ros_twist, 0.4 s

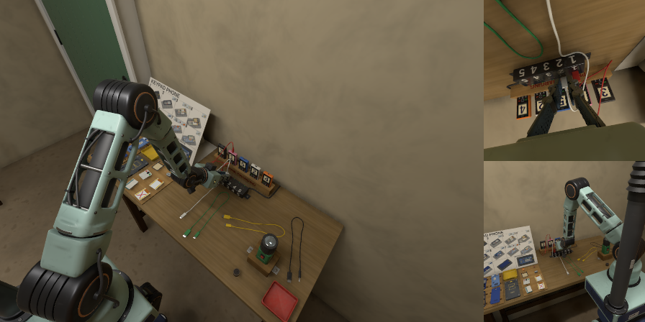R 613 110 66, 74 -2 -67, 1 100 -2, 15. Base. Camera 111 -299 867, 57 37 -73, 60 -79 7

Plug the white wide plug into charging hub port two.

twist: {linear: {x: -0.007, y: 0.000, z: -0.031}, angular: {x: 0.01, y: -0.01, z: 0.00}}
gripper: {position: 0.000}
cmd_vel: {linear: {x: 0.000, y: 0.000}, angular: {z: 0.000}}
